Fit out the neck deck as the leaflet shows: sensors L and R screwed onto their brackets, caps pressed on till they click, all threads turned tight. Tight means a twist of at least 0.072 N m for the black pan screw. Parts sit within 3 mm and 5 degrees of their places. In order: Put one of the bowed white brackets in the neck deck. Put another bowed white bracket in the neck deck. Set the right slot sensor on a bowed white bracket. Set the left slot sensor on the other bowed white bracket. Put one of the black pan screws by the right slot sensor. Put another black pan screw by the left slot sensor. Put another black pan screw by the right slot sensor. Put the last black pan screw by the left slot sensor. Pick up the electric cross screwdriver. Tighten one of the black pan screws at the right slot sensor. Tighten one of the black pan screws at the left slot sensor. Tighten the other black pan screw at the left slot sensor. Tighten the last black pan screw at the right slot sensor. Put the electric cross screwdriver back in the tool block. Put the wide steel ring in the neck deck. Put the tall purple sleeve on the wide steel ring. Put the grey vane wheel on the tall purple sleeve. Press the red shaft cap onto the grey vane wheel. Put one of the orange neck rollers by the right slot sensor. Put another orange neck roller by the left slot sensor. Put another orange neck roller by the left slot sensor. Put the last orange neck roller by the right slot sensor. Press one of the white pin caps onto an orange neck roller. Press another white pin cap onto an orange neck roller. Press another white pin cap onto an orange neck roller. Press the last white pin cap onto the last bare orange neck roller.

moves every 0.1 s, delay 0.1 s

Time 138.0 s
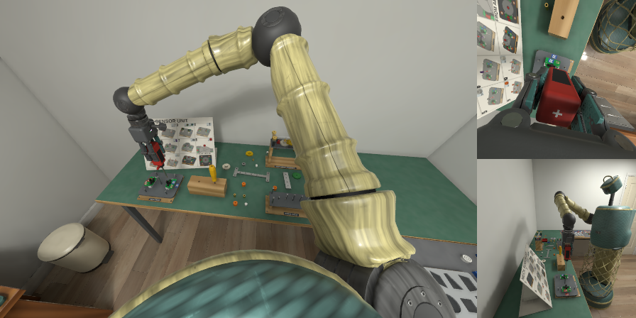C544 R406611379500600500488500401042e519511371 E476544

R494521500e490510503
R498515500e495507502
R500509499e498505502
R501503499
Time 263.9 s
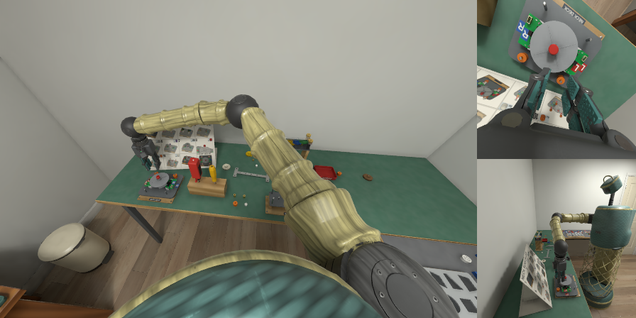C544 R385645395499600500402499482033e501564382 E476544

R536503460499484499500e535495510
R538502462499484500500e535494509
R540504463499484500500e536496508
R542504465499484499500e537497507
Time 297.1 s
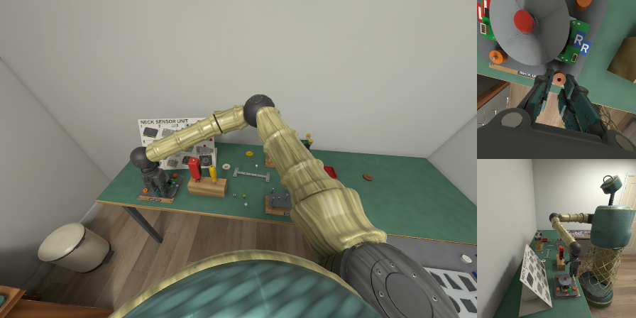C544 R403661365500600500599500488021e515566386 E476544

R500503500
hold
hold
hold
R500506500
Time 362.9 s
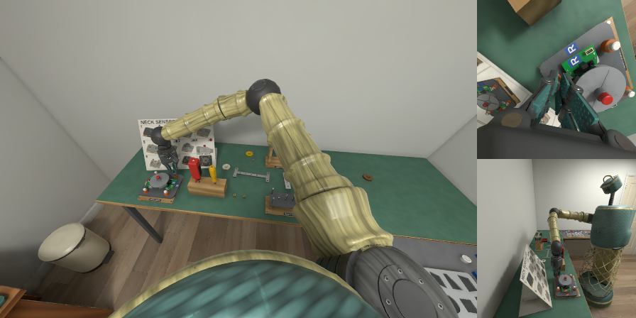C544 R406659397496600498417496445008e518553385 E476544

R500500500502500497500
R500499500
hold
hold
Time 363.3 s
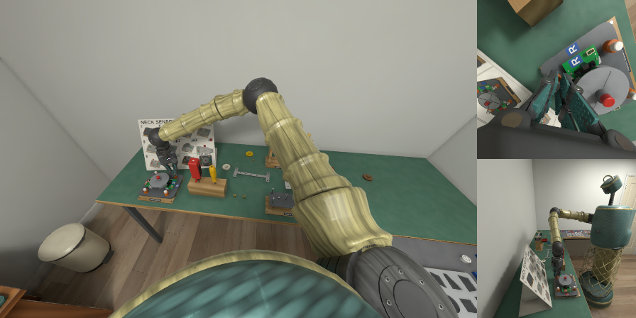C544 R406659397499600500417500445008e515552385 E476544

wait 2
R500500500
hold
R500502500500500499500
R500503500
R500503499
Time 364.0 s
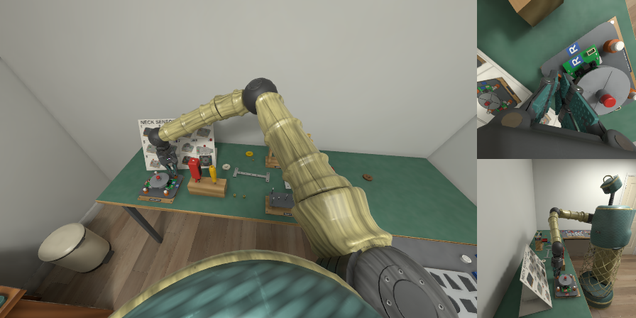C544 R406660398500600500417500445008e515552384 E476544

R500503499
R500503500
R500502500
R500501500
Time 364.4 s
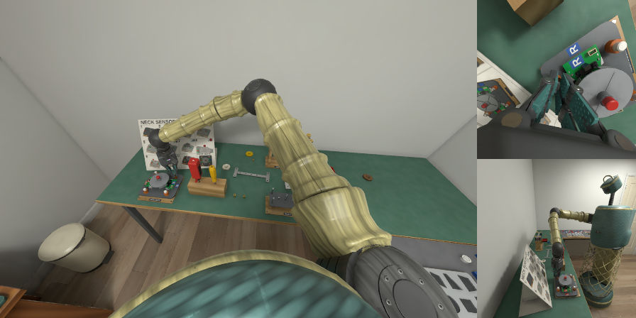C544 R406661398500600500417500445008e514552384 E476544

hold
hold
R500506500
R500511500e498509501
R500513500e500509501
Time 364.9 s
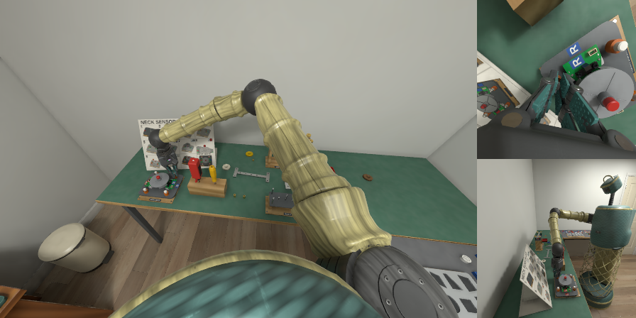C544 R406662398500600500417500445008e514553385 E476544

R500516500e499510501
hold
hold
hold
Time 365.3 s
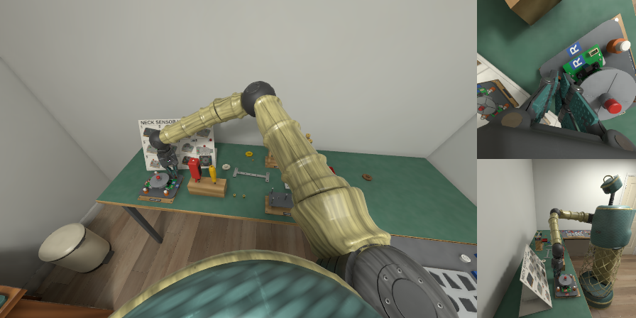C544 R406663398500600500416500445008e513554385 E476544

R500509500
R500502500
R500500500
R500498500
hold
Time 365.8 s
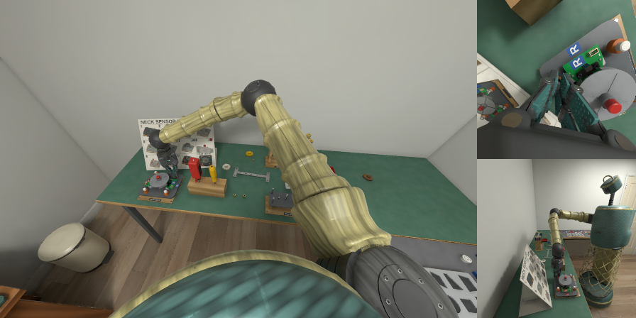C544 R406662397500600500417500445008e514553384 E476544

hold
R500500500
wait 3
R500499500500500500510
hold
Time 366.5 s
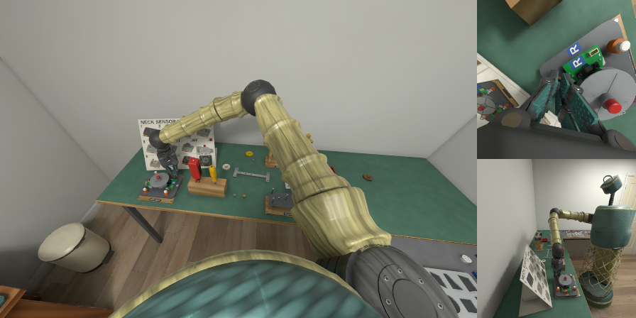C544 R406663398500600500417500445008e514553384 E476544

R500498500
hold
R500497499
R500491499
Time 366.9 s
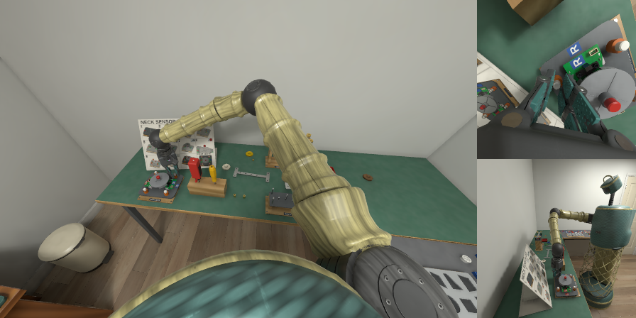C544 R406662398500600500417500445018e514553384 E476544

R500480499
R499467497e507482498
R498460489e507478497
R497461476e505475495
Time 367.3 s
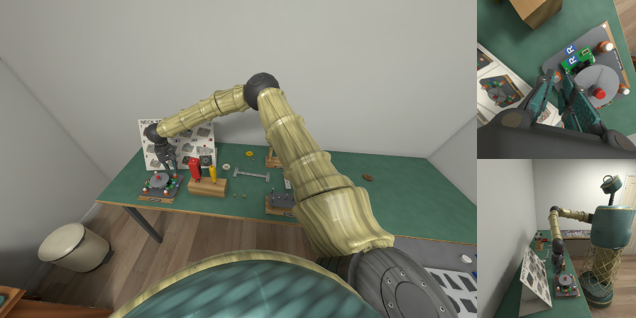C544 R406652396500600500416500445018e516548384 E476544

R496466469e502475494
R495472469e500479494
R496479474e499484495
R498487482e499490497
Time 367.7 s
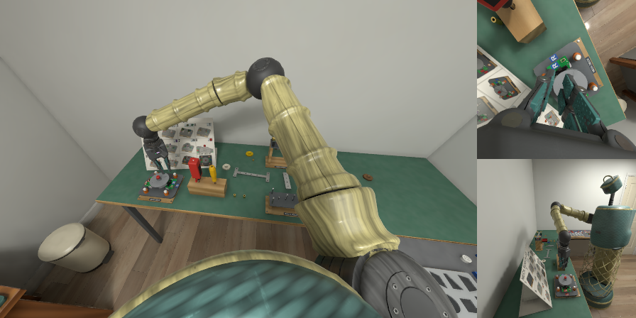C544 R405638384500600501417500445018e517537382 E476544

R499492489e500494498
R499496495
hold
hold
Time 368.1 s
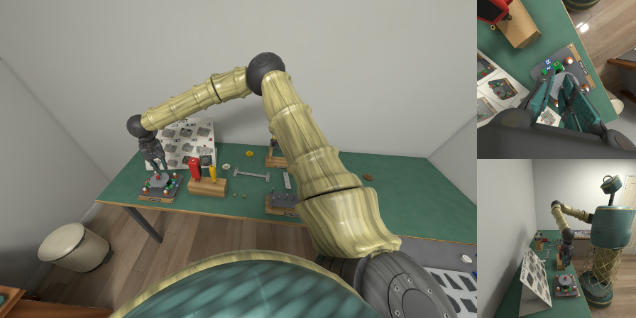C544 R405635380500600500417500445018e517534381 E476544

hold
R499492496500501500540
R499483492500501500540
R499478490500500500540
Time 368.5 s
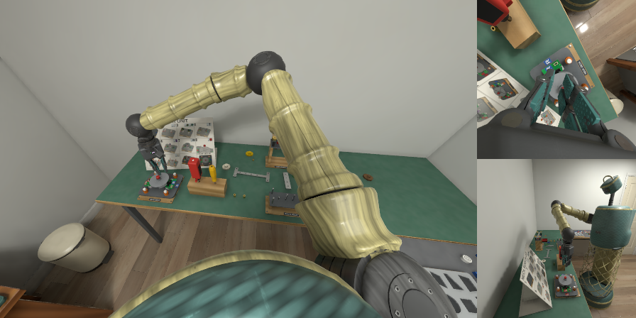C544 R404633379500600500416500446026e517533380 E476544

R499479491500499500540e504489497
R499483493500500500540e503493498
R500488495e502495499
R500493497500500500500
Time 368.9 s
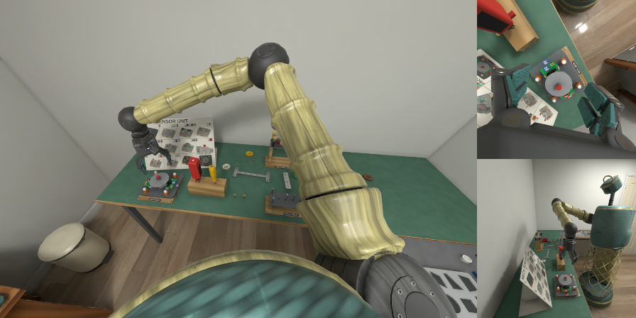C544 R404625376500600500416500445100e518528379 E476544

hold
hold
hold
hold
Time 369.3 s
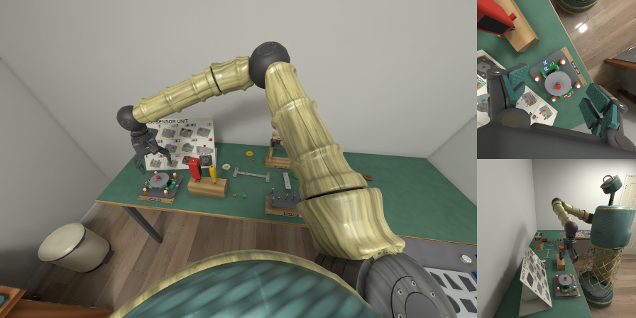C544 R404624375500600500416500445100e518528379 E476544

R500499499
hold
hold
hold
hold
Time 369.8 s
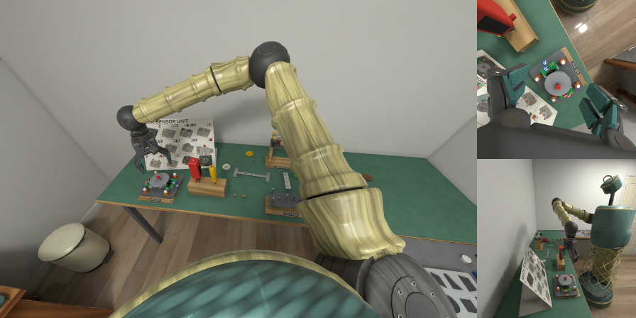C544 R404624375500600500416500445100e518528379 E476544

hold
hold
hold
hold
